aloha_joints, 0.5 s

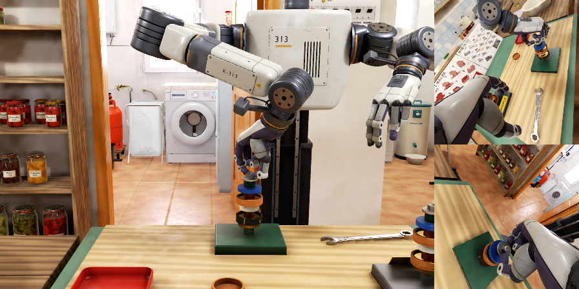R joints 94 22 -112 93 114 -100 -146, 438 -130 160, 0 0 -100, -83 -55 0, 11, tips 17 29 107, 17 66 108, 6 44 74, -10 41 65, -22 40 58. L joints 59 65 -58 140 66 -69 31, 404 157 245, 0 0 -100, -76 65 0, 77, tips 15 -1 124, 24 -92 125, 6 -93 125, -10 -40 66, -22 -39 60. Torso joints 729. Base. Camera 1378 -158 423, -98 -5 -20, -5 100 0
[1.028, 1.135, -1.009, 2.440, 1.151, -1.213, 0.545, 0.80, 0.015, -0.001, 0.124, 0.024, -0.092, 0.125, 0.006, -0.093, 0.125, -0.010, -0.040, 0.066, -0.022, -0.039, 0.060, 1.644, 0.382, -1.952, 1.618, 1.992, -1.747, -2.546, 0.12, 0.017, 0.029, 0.107, 0.017, 0.066, 0.108, 0.006, 0.044, 0.074, -0.010, 0.041, 0.065, -0.022, 0.040, 0.058, 0.729, 0.000, 0.000, 0.000]

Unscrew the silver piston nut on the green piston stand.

[1.027, 1.134, -1.010, 2.441, 1.148, -1.212, 0.546, 0.80, 0.015, -0.001, 0.124, 0.024, -0.092, 0.125, 0.006, -0.092, 0.125, -0.010, -0.040, 0.066, -0.021, -0.040, 0.060, 1.604, 0.649, -1.903, 1.641, 2.242, -1.340, -1.791, 0.12, 0.018, 0.028, 0.107, 0.018, 0.066, 0.108, 0.006, 0.044, 0.074, -0.010, 0.040, 0.066, -0.021, 0.039, 0.060, 0.730, 0.000, 0.000, 0.000]
